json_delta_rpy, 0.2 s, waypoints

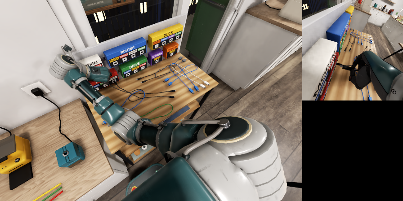R 619 -88 171, 29 -5 -95, -21 -98 -1, 0, tips 16 38 106, 19 53 108, 7 45 62, -11 43 56, -22 42 51. Base. Head -34 57. Camera 111 -40 663, 44 -30 -84, -56 -83 0

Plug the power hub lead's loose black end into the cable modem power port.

{"arm": {"position": {"x": -0.9, "y": 1.4, "z": 0.0}, "rotation": {"roll": 0.2, "pitch": 4.1, "yaw": -3.5}, "thumb": {"thumb_x": 4.0, "thumb_y": 13.0, "thumb_z": -7.0}, "index": {"index_x": 3.0, "index_y": -12.0, "index_z": -8.0}, "middle": {"middle_x": 0.0, "middle_y": -0.2, "middle_z": 0.2}, "ring": {"ring_x": 0.3, "ring_y": -0.1, "ring_z": -0.1}, "little": {"little_x": 0.7, "little_y": -0.8, "little_z": 0.3}}, "base": {"forward": 0.1, "left": -0.1, "turn_left": 0.0}}
